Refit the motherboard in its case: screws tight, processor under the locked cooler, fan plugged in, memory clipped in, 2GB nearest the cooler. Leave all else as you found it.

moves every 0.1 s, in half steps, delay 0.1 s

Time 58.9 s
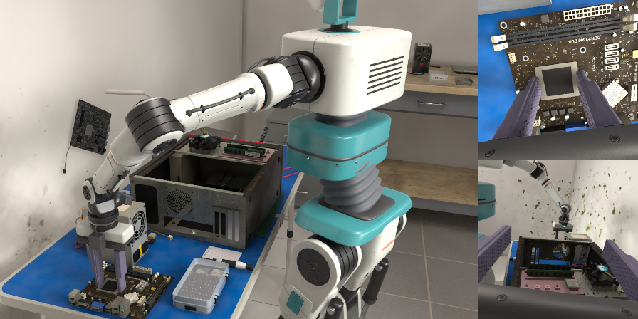C522 R527596647451500413413500549128e608559663 L421683488500600500596500471050e461565450

L500500500500500500490
L500500500500500500490
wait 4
L500466500
L500430500
L500398500
L502380501
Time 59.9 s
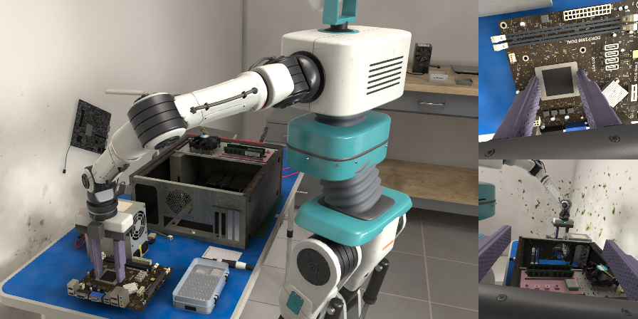C522 R526596647451500413413500549128e608559663 L421673488500600500596500471050e463562447

L507374504500502500500
L512374505500504500500
L516376510499504498500
L521384521501504498500
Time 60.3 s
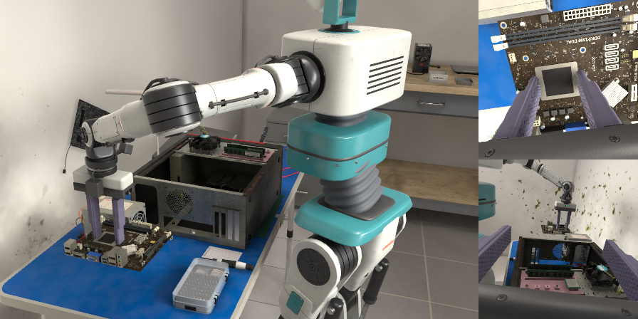C522 R527596647451500413413500549128e608559663 L423646489499600500595501469050e471554438

L538412549
L555444577
L564472595
L567490603
